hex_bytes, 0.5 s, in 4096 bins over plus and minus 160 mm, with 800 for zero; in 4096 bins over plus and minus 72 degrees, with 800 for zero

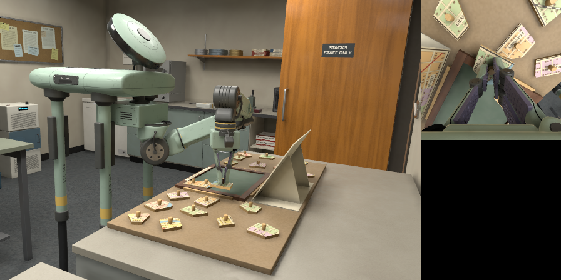R 53 315 997, 1 100 -1, -99 1 -11, 8. Base. Camera 403, 1 20 98, 100 -4 0

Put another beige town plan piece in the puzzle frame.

4C27D493C80280B84CFFA800800800
